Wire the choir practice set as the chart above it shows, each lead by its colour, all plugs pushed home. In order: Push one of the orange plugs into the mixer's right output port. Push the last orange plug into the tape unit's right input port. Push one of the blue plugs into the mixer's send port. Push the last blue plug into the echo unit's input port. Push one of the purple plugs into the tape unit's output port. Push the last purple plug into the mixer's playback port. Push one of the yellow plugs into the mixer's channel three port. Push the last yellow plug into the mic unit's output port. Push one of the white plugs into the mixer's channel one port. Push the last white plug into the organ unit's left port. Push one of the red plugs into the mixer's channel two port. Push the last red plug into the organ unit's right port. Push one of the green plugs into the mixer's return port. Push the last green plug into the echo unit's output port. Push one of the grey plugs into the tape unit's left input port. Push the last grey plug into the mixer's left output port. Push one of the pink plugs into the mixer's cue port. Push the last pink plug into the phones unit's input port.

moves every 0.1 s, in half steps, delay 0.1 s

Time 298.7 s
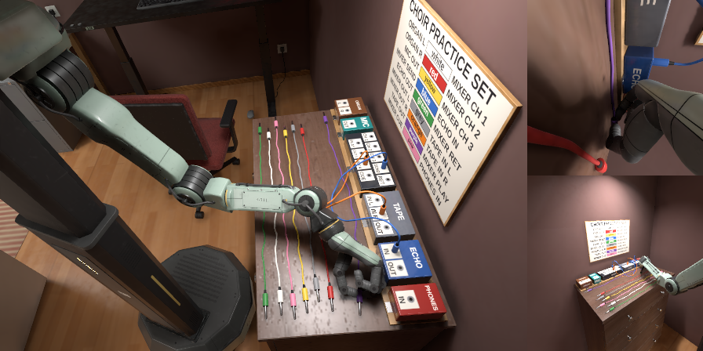C549 R533696318488556418599498484000t522542628i525569631m508552585r487549575e428669393

Rm500500496r500501497
R500500500
R500492500t504521488m500500496r500501497
R500480500
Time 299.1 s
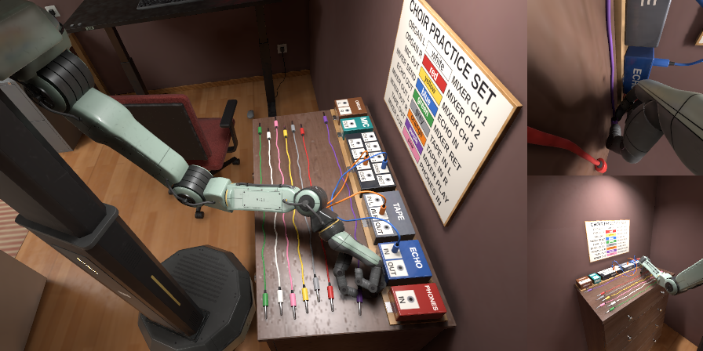C549 R533696318488556418599498484000t522542629i524569631m508552580r487550572e429669393

R502458501501502498500m500501497r500501497
R504438502505504496500
R507420504512508490500
R512410506518512482500
